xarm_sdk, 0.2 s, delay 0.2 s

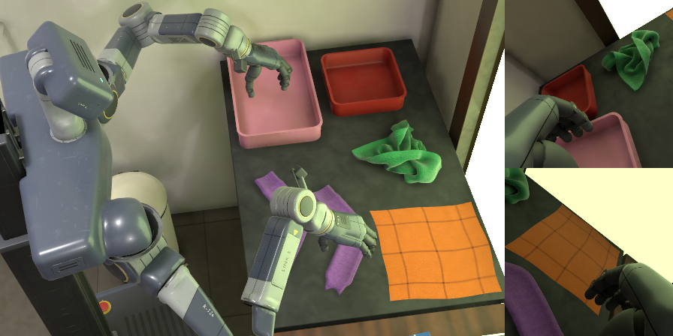R 511 -235 134, 1 3 -100, 98 -21 0, 67, tips 15 6 124, 21 87 125, 4 89 125, -12 89 122, -27 93 108. L 496 192 221, -1 -3 -100, -100 2 1, 67, tips 15 -6 124, 21 -87 126, 4 -89 125, -12 -89 122, -28 -93 108. Base. Camera 110 -959 1429, 17 60 -78, 94 -33 -5
right.set_servo_cartesian([510.5, -235.0, 133.6, 179.8, -2.0, 77.9])
right.set_gripper_position(596)
right.move_thumb(15.2, 6.0, 124.4)
right.move_index(21.0, 87.4, 125.3)
right.move_middle(4.0, 89.2, 125.3)
right.move_ring(-12.5, 89.2, 121.7)
right.move_little(-27.4, 92.6, 108.0)
left.set_servo_cartesian([495.9, 191.8, 220.8, 179.6, -1.9, -91.0])
left.set_gripper_position(594)
left.move_thumb(15.2, -5.9, 124.4)
left.move_index(20.9, -86.9, 125.6)
left.move_middle(4.1, -89.1, 125.3)
left.move_ring(-12.4, -89.4, 121.6)
left.move_little(-27.7, -92.6, 108.0)
base.move(0.0, 0.0, 0.0)

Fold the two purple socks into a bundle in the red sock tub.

right.set_servo_cartesian([509.4, -237.1, 106.5, 179.8, -4.2, 73.2])
right.set_gripper_position(459)
right.move_thumb(15.7, 17.7, 123.8)
right.move_index(21.0, 79.8, 125.4)
right.move_middle(4.0, 82.5, 125.4)
right.move_ring(-12.5, 83.1, 121.7)
right.move_little(-27.5, 85.8, 109.4)
left.set_servo_cartesian([520.1, 117.6, 165.8, 179.7, -4.1, -92.4])
left.set_gripper_position(461)
left.move_thumb(15.2, -17.6, 123.9)
left.move_index(20.9, -79.8, 125.5)
left.move_middle(4.1, -83.6, 125.3)
left.move_ring(-12.4, -83.0, 121.6)
left.move_little(-27.3, -85.9, 109.4)
base.move(0.0, -0.2, 0.0)
